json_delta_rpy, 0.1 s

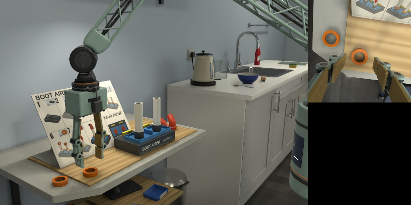R 882 252 79, 1 -1 -100, -47 -88 0, 76. Base. Camera 486 1211 518, 17 -96 -24, -99 -17 0

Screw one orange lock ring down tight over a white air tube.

{"arm": {"position": {"x": 0.2, "y": 0.2, "z": -4.9}, "rotation": {"roll": 0.5, "pitch": 0.1, "yaw": 0.0}, "grip": 0.39}}
